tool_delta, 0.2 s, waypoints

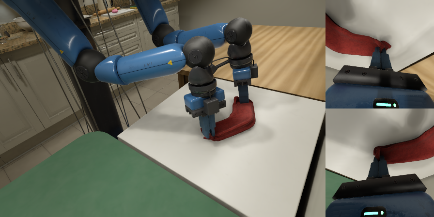R 83 379 406, 9 98 -16, 95 -3 32, 5. L 234 380 555, 16 98 -8, 29 3 96, 6. Base. Camera 1199, -7 57 82, 99 12 0

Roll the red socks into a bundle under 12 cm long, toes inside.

R504501484502500498495 L511505499506501497498 B500500500
